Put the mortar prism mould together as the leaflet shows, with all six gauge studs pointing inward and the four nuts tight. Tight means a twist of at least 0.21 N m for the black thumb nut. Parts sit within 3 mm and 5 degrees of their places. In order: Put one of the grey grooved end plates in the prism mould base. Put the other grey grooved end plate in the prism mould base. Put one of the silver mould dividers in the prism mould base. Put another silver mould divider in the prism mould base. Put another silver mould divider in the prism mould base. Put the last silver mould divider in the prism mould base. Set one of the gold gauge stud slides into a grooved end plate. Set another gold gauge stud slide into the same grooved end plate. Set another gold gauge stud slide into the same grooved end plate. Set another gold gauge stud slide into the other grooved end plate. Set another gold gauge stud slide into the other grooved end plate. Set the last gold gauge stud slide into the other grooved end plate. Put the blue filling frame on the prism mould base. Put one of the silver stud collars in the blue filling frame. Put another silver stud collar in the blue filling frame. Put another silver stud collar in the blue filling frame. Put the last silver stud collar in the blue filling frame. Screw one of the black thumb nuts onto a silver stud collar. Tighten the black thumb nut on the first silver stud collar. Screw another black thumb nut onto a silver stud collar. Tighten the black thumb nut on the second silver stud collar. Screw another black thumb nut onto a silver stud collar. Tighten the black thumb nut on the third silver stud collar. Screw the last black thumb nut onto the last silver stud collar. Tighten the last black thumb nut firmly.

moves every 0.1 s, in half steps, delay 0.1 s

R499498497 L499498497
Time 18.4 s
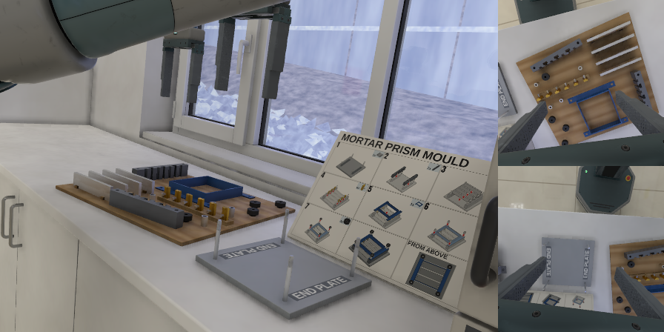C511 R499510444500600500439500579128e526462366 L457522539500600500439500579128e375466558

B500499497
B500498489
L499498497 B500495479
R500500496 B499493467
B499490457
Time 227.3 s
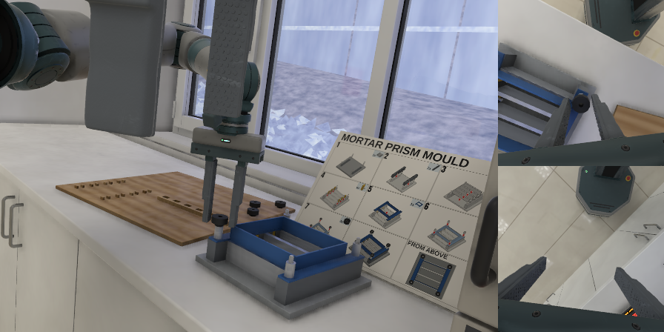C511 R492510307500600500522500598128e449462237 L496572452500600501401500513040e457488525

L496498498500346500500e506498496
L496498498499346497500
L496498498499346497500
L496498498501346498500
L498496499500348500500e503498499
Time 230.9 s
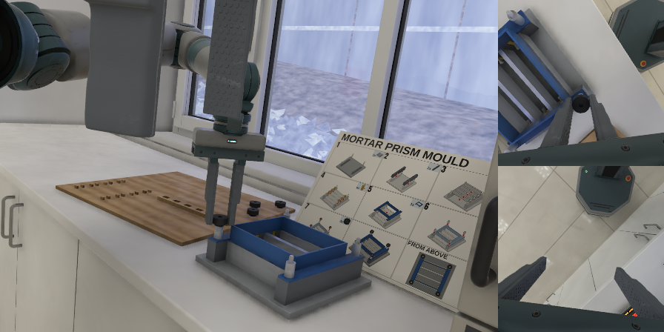C511 R492510307500600500522500598128e449462237 L495572452500600500401500487031e457488526

L498498499501654498500
L498498499500654500500
L498498499500654500500
L498498499500654500500
L498498499502652501500e505500498
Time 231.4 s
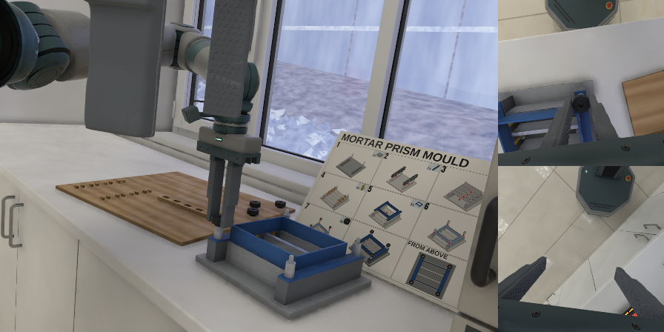C511 R492510307500600500522500598128e449462237 L495572452501600500440500580031e456489526

L498498499502652501500
L498498499502654501500
L498498499503650499500
L498498499503628499500
L498498499503596499510
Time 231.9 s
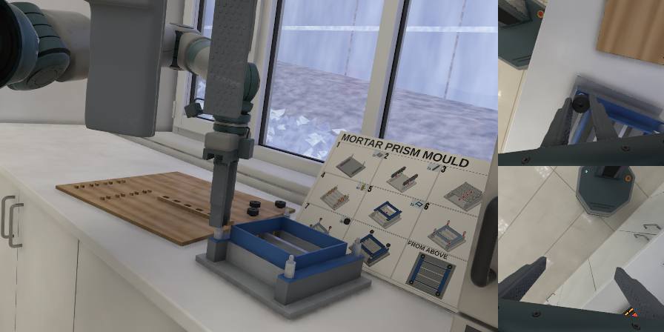C511 R492510307500600500522500598128e449462237 L495572452500600500539500592031e456489526

L498498499501558498509
L498498499501530498500
hold
L496498500500496500500
L496498498500454500500
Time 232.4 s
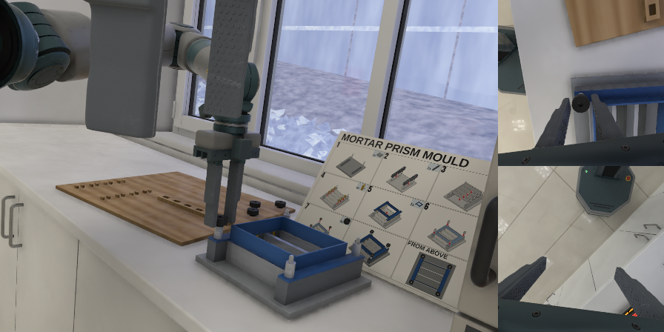C511 R492510307500600500522500598128e449462237 L496572452501600500568500573040e456489526

L496498498500406500500e506500496
L498498499500370500500
L498498499500354500500
L498498499500348500500
L498498499500346500500e504496500
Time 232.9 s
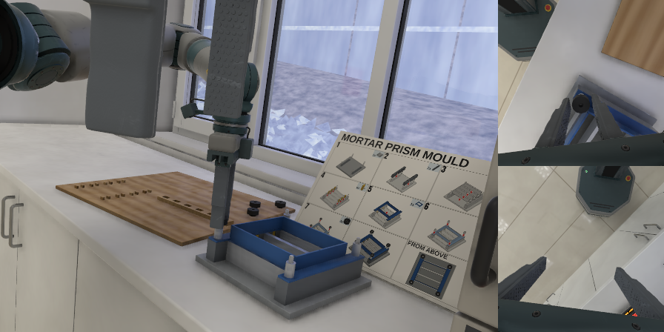C511 R492510307500600500522500598128e449462237 L496572452501600500506500600040e456489526

L496498498500346500500
L496498498498346499500
L498498499498348499500e503500497
L498498499498348499500
L497498501500348500500
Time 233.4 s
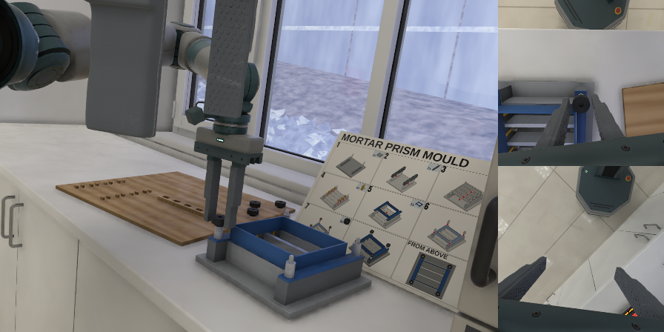C511 R492510307500600500522500598128e449462237 L496572452501600500416500554040e456488526

L496498498500346500500e505500498
L496496498500346500500
L496498498501346498500
L498498499501346498500
L498498499499346497500e503502497
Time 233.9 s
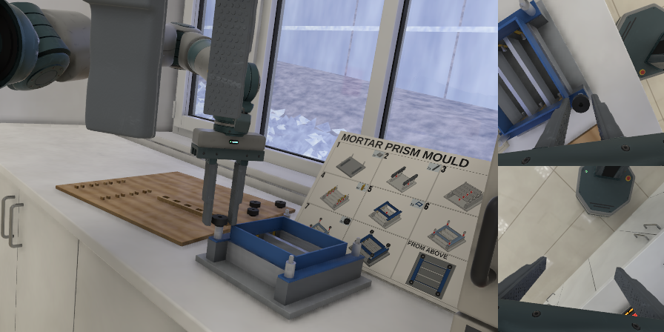C511 R492510307500600500522500598128e449462237 L495572452500600501412500453040e457489525

L498496499498346499500
L498496499498348499500
L496498498500348500500
L496498498500348500500
L496498498500346500500e503500499
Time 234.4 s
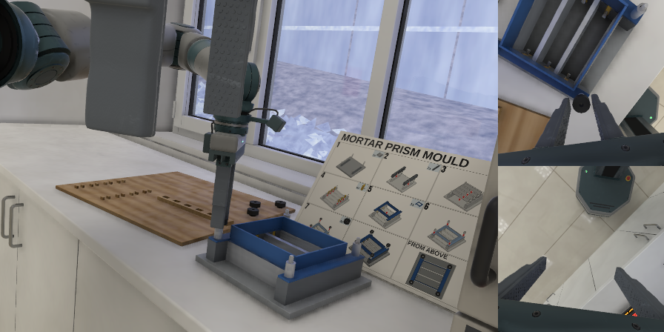C511 R492510307500600500522500598128e449462237 L495572452500600500498500400040e456489526

L498498499500346500500
L498498499501346498500
L498498499500354500500
L496498498501394498500
L496498498500440500500
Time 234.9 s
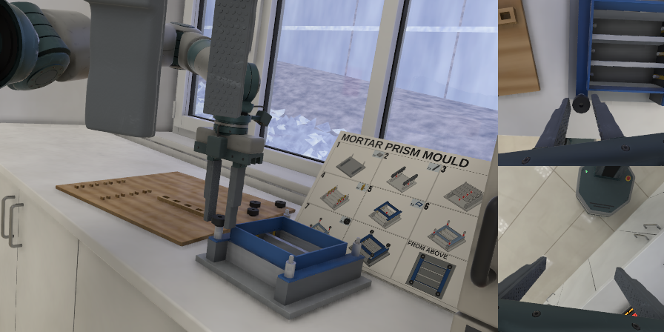C511 R492510307500600500522500598128e449462237 L495572452500600500585500448040e456489526

hold
L498498499
hold
hold
L496498498500500500460
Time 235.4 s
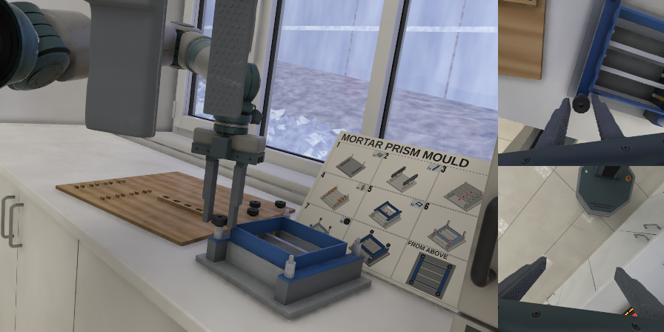C511 R492510307500600500522500598128e449462237 L495572452500600500593500463040e456488526

hold
hold
hold
L496498498500524500500e502502501
L496498498500566500500
L496498498500608500500
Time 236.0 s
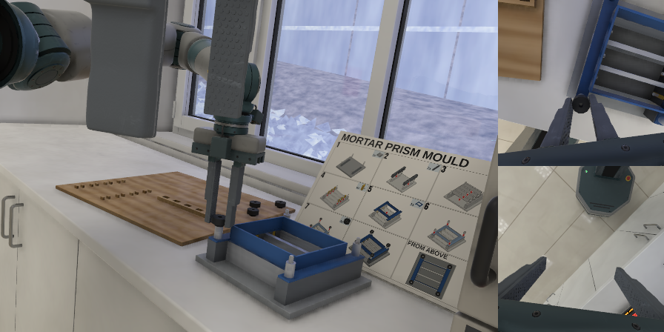C511 R492510307500600500522500598128e449462237 L496572452500600500591500458031e456488526

L496498498500632500500e506500496
L496498498500642500500
L496498498500646500500
L498498499500646500500
L498498499501646498500e503500497
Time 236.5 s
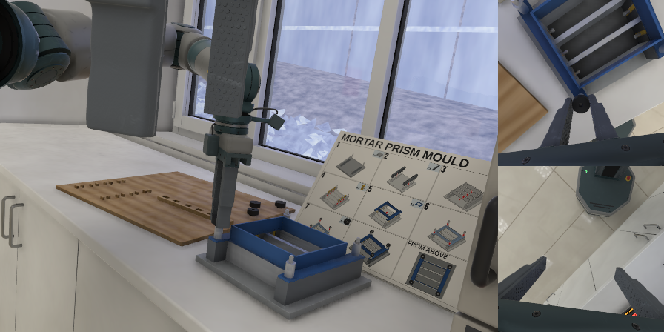C511 R492510307500600500522500598128e449462237 L496572452500600500523500403031e457489526

L497498501501646498500
L497498501501646498500
L497498501503646499500
L497498501503644499500e507496494
L498498499503644499500
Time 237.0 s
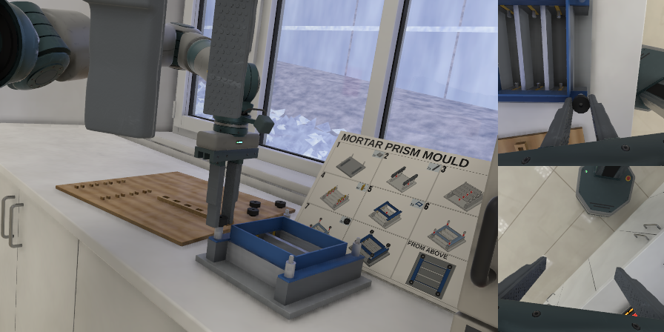C511 R492510307500600500522500598128e449462237 L496573452500600500430500428031e456489526

L498498499503644499500
L498498499503646499500e504498500
L498498499503646499500
L498498499501646498500
L498498499501646498500
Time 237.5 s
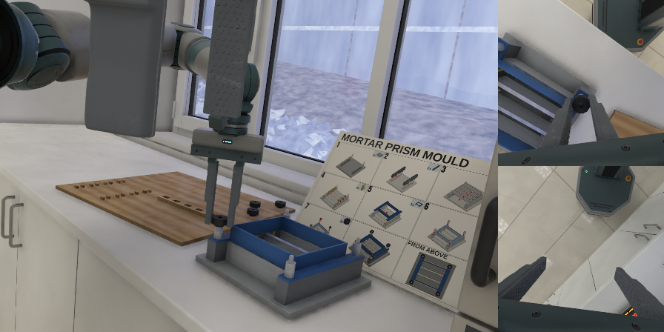C511 R492510307500600500522500598128e449462237 L495573452501600500402500520031e456489526

L498498499500632500500
L498498499500610500500e503502499
L498498499501588498500
L498498499501574498500
L498498499501568498500
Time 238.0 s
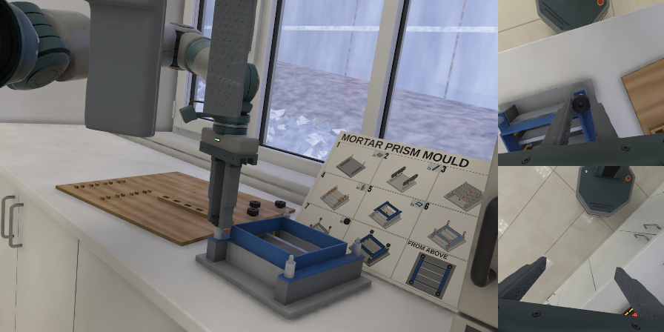C511 R492510307500600500522500598128e449462237 L495573452501600500447500585031e456489526

L498498499500566500500
L498498499500566500500
L498498499500566500500
L498498499501566498500
L498498499501568498500
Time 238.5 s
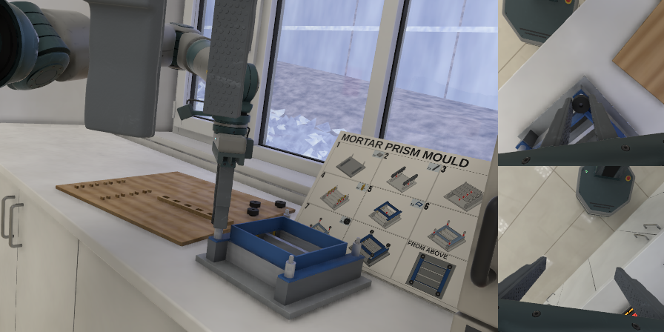C511 R492510307500600500522500598128e449462237 L495573452501600500490500599031e456489526

L498498499501560498500
L498498499500548500500e503500499
L498498499500536500500
L498498499500490500500
hold
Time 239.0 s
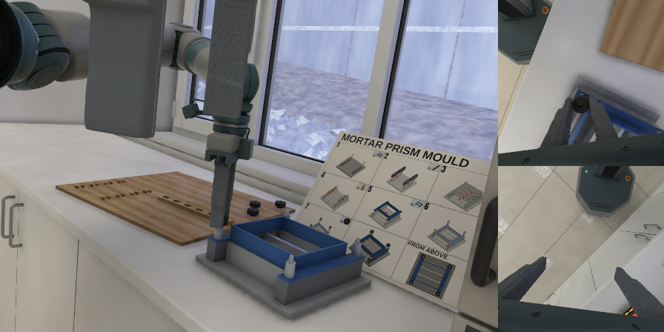C511 R492510307500600500522500598128e449462237 L495573452501600499523500597031e456489526

hold
hold
hold
L496498498500500500510
hold
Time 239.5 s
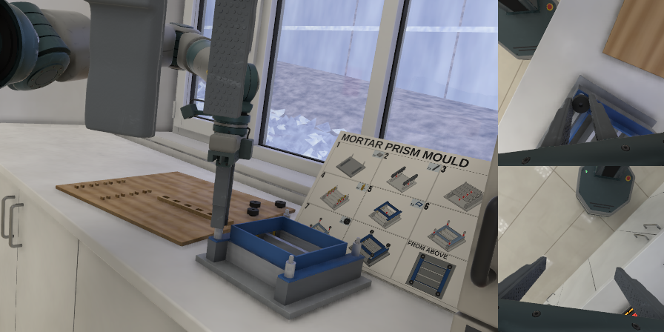C511 R492510307500600500522500598128e449462237 L496573452501600500514500599030e456489526

hold
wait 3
L497480501
L499466506500496500500
L505456531500480500500
L512460560500460500500
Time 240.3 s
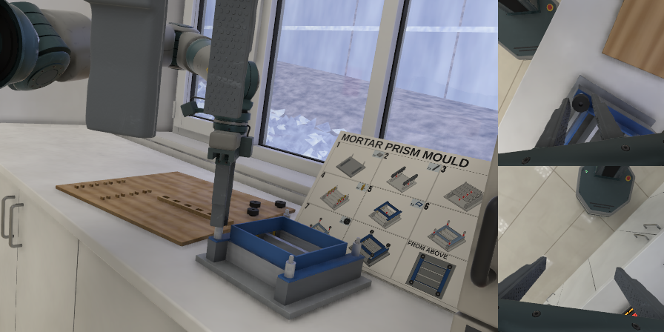C511 R492510307500600500522500598128e449462237 L495571452501600500514500599040e455489526

L519470588500434500500
L521480602500416500503
L525488608500404500500
L526494611502400501500
L526496611502398501500
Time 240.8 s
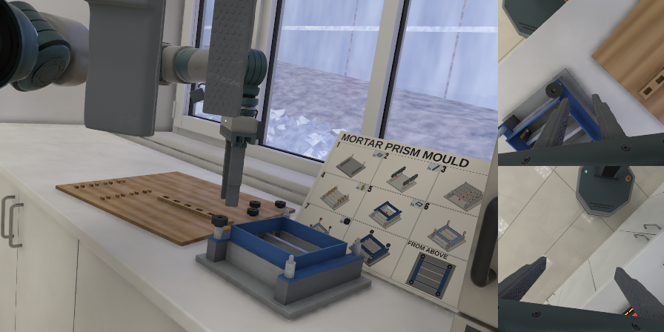C511 R492510308500600500522500598128e449462237 L499565468501600499472502596043e442503532

L526498611502396501500e456552508
L525498613503396499500
L523500612503396499500
L525502613503396499500
L525502613502396501500
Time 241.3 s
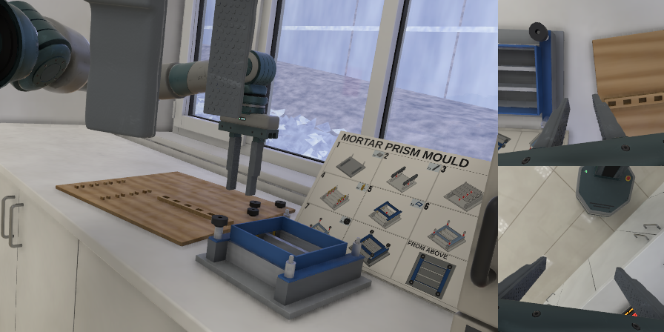C511 R492510307500600500522500598128e449462237 L505565490501600499416501555043e433515534

L525504613502396501500
L526508611502396501500
L526512611503396499500
L524518610503398499500
L524528606503398499500e502492501
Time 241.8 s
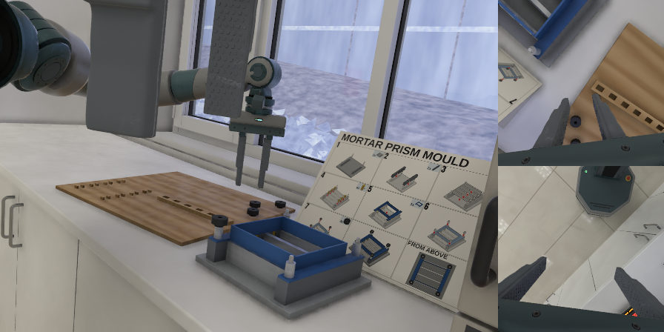C511 R492510307500600500522500598128e449462237 L510566512500600499401500486043e430520534

L523540599502402501500
L518554581503412499500
L513564561503426499500
L507562536503450499500
L502550519503472499500
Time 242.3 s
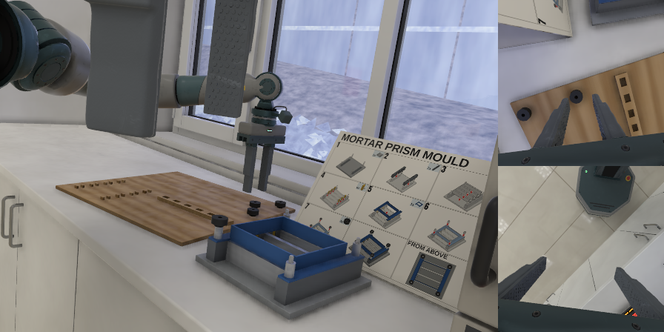C511 R492510307500600500522500598128e449462237 L514575531500600499429499430043e430519534

L499530506503488499500
hold
hold
hold
hold
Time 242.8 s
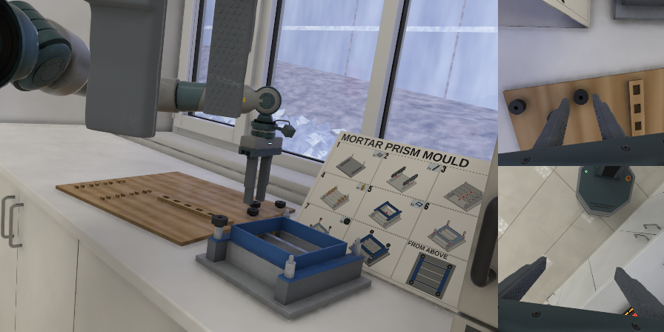C511 R492510307500600500522500598128e449462237 L515582533500600500439500421043e430520533

L499508497
L499518497
L499532497
L498536499
L498532499
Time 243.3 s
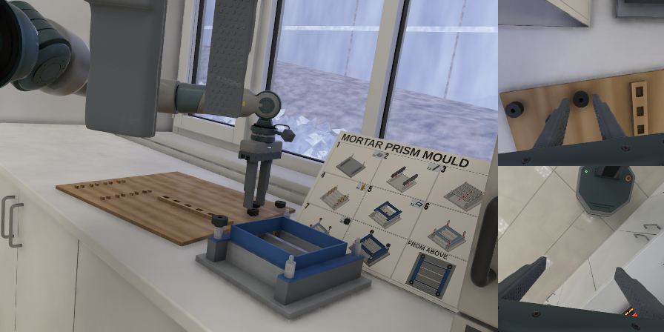C511 R492510307500600500522500598128e449462237 L515586533500600500438500421043e430520533

L498524499
hold
hold
hold
L496498498500500500460
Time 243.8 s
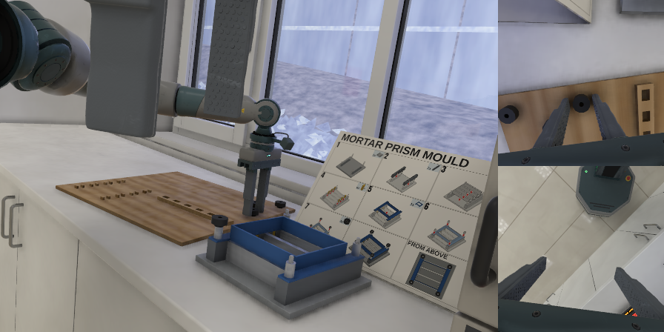C511 R492510307500600500522500598128e449462237 L515590533500600500438500421043e430520533

L496498498500500500460
L496498498500500500466
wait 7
L496480498501498498500
L497458497501494498500
L500428491500476500500
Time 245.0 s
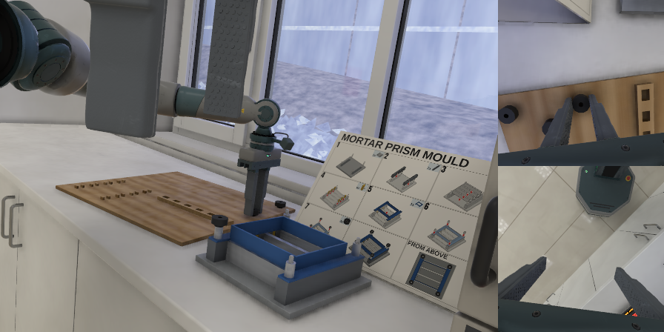C511 R492510307500600500522500598128e449462237 L515590533500600500439500421031e430521533

L507408481498456499500
L518398460500430500500
L530400439500414500500
L545412417500402500500
L553430399498398499500
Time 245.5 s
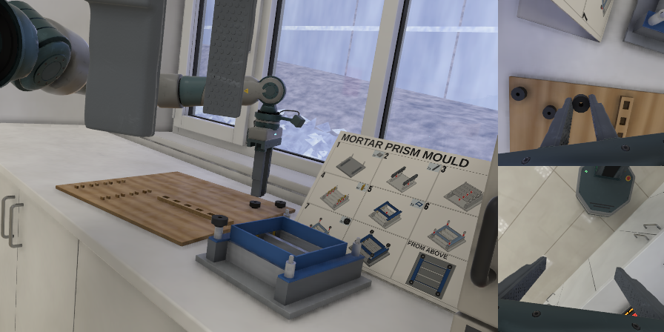C511 R492510307500600500522500598128e449462237 L518574528501600501467501406031e433517533

L558450388498394499500
L561464383498394499500e585380473
L562474381498394499500e590382462
L563482377496394498500e595390451
L566486376496394498500e598396442
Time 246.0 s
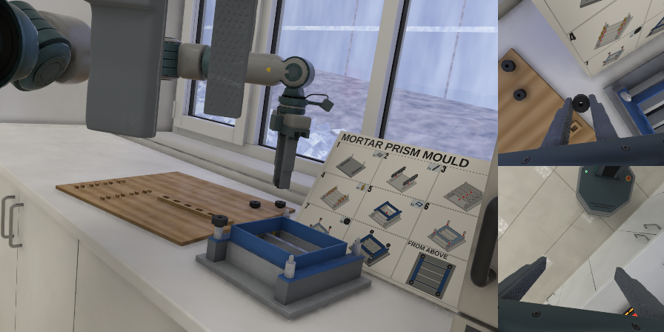C511 R492510307500600500522500598128e449462237 L530563508500600501537501407031e448495530

L566490376497394497500e599408433
L566492376499394497500e601420425
L566496376499396497500
L566498376496396498500
L566500376496394498500
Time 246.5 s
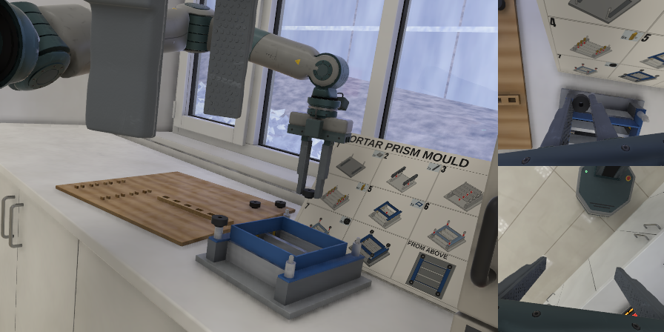C511 R492510307500600500522500598128e449462237 L543562484500600501590500456031e467476517

L566500376496394498500e597456400
L564504380499398497500e594466398
L560508389499410497500
L552514401499426497500
L537522429498452499500
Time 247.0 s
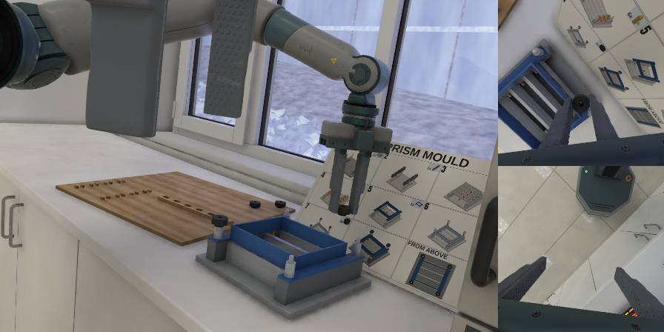C511 R492510307500600500522500598128e449462237 L557562460500600501597500524031e485467498

L521526455498474499500
L509520480
hold
hold
hold
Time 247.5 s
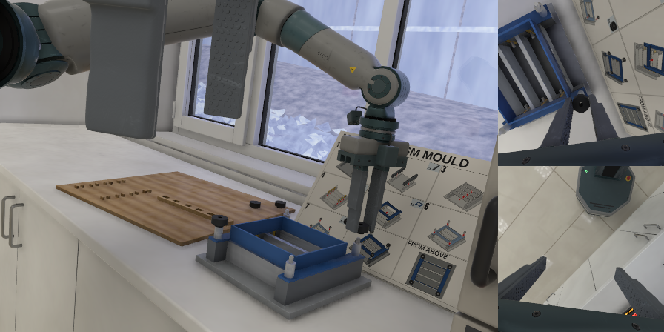C511 R492510307500600500522500598128e449462237 L562567450501600500589500545031e493467489

hold
hold
L498502499
L497506501
L496510500
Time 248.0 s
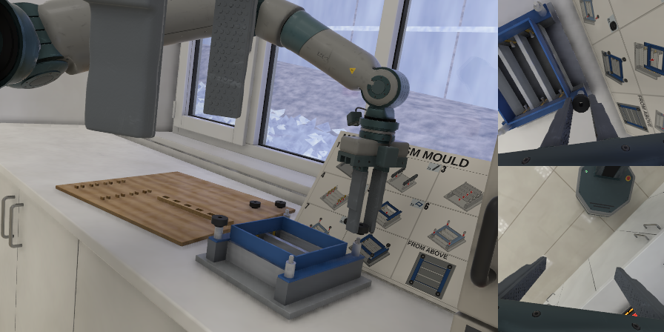C511 R492510307500600500522500598128e449462237 L563567450501600500589500545031e493467489

L496510500
L496510498
L498510499
L498510499
L498510499
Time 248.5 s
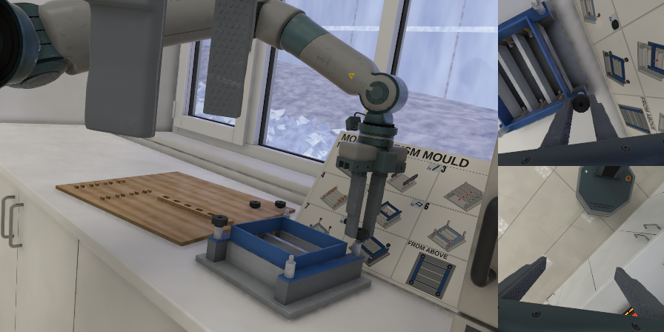C511 R492510307500600500522500598128e449462237 L562570450501600500589500545031e493468489

L498508499
hold
hold
L497498501502546501500e504516502
L497498501502594501500
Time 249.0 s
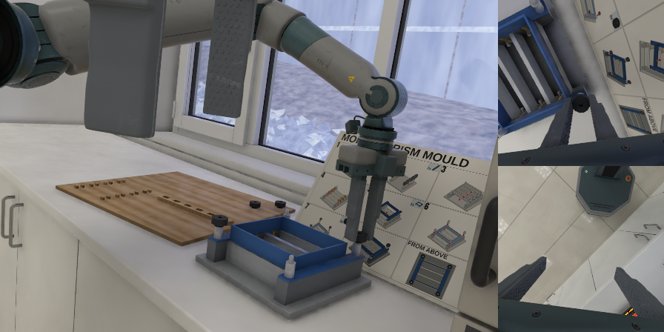C511 R492510307500600500522500598128e449462237 L562571450500600500590500544031e494468489

L497498501502634501500
L496498500500650500500e505528509
L496498500500654500500
L496498500500656500500e505530509
L496498500500656500500
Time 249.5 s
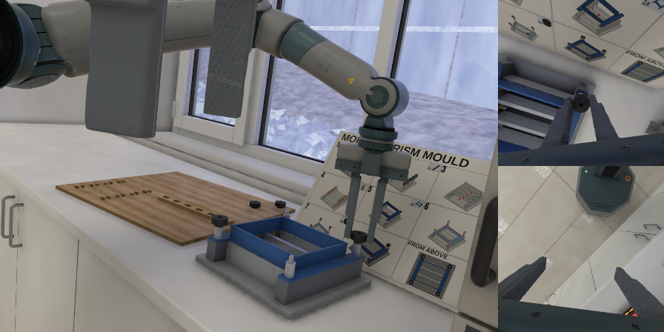C511 R492510307500600500522500598128e449462237 L562571450500600500590500456031e493473491

L496498500500656500500
L496498500502656501500e505526504
L496498500502656501500
L496498500502656501500
L496498500502656501500
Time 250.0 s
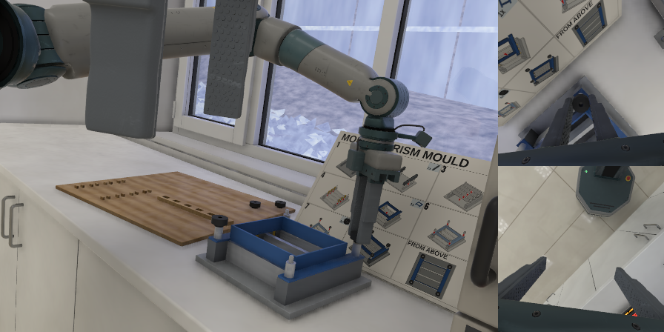C511 R492510307500600500522500598128e449462237 L562571450500600500504500400031e493477494

L496498500502656501500
L497498501502656501500
L497498501502656501500
L497498501503656499500
L497498501503656499500
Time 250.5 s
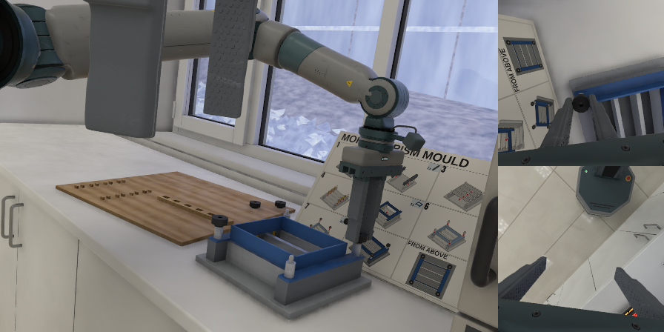C511 R492510307500600500522500598128e449462237 L562571450500600500414500449031e493479494

L497498501503656499500
L497498501503656499500e506498492
L497498501503656499500
L497498501502656501500
L497498501502656501500
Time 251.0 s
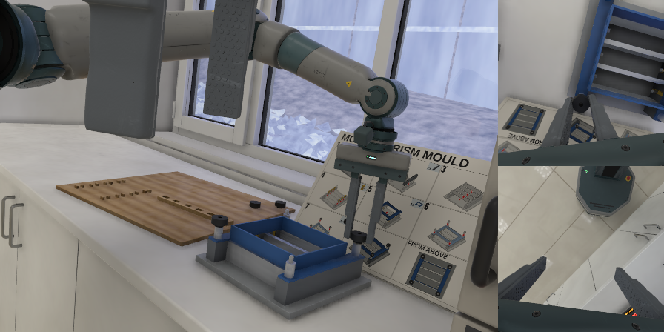C511 R492510307500600500522500598128e449462237 L562571450500600500414500551031e493479495

L497498501502656501500e505500494
L497498501502652501500
L497498501502628501500e507484485
L497498501502598501510e507474481
L497498501503558499500
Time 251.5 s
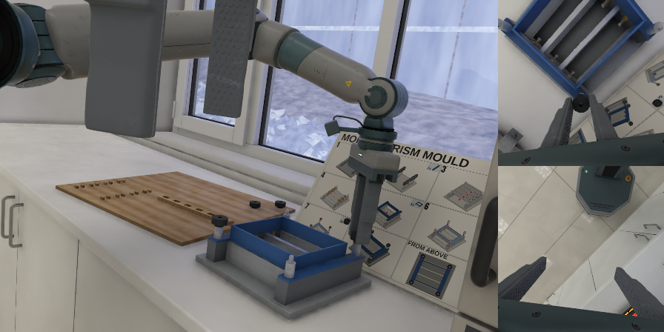C511 R492510307500600500522500598128e449462237 L562571450500600500498500600031e493479495

L498498499501530498500
hold
L496498498500496500500e506490487
L496496498500452500500e509472476
L496496498500406500500
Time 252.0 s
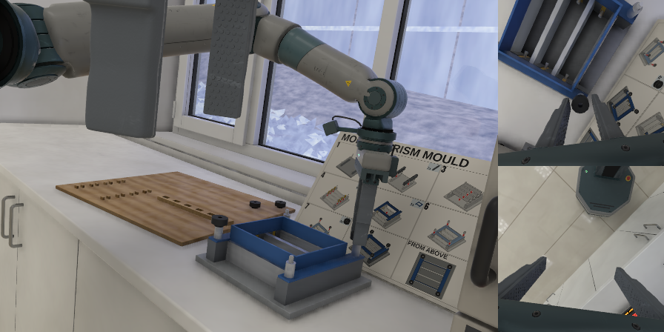C511 R492510307500600500522500598128e449462237 L562572451501600500515500599041e493476493

L498496499500370500500
L498496499500354500500
L498498499500348500500
L498496499498348499500
L496498498498352499500
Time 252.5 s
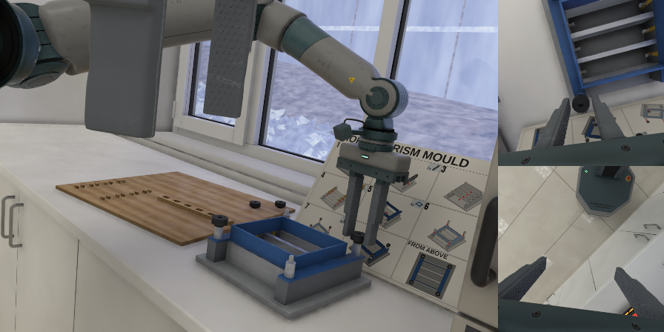C511 R492510307500600500522500598128e449462237 L562572451500600501432500574041e494469488

L496496498499358497500e506480477
L496496500500358500500e507486479
L498496499500356500500
L498496499500350500500
L498498499500348500500
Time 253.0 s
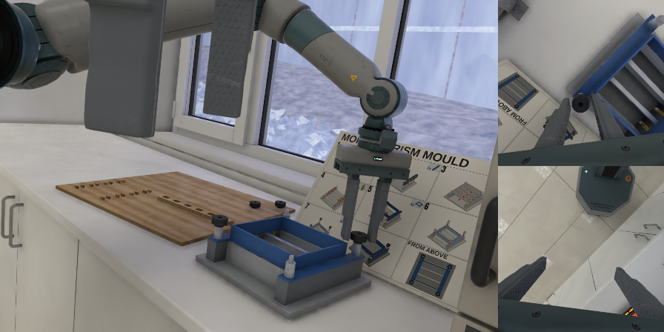C511 R492510307500600500522500598128e449462237 L562571450500600500402500483041e495464485

L498498499501346498500
L498496499501346498500
L497496501501346498500
L496498500500348500500e510474454
L498498499498348499500
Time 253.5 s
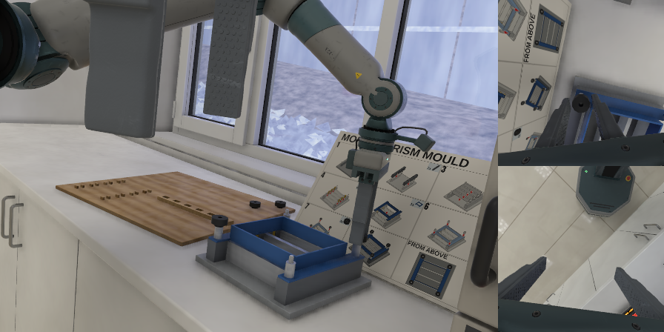C511 R492510307500600500522500598128e449462237 L562572450500600501467500405041e496456476

L498498499499348497500e510478454
L498496499501346498500e508484464
L497496501500346500500e508494477
L497496501500346500500e507502490
L497498501500346500500e505504494
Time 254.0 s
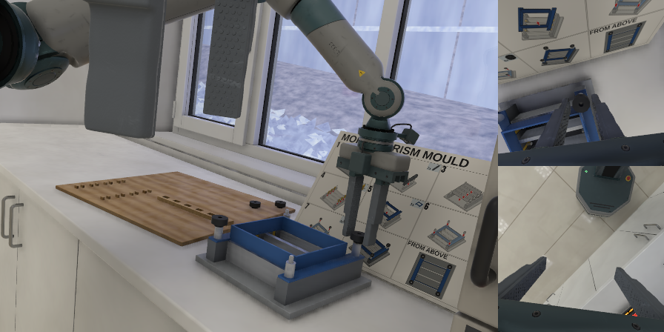C511 R492510307500600500522500598128e449462237 L562572450500600500566500425041e497452469

L498498499500346500500e504506495
L496498498500348500500e504506495
L498496499500380500500e503506497
L496496498500426500500
hold
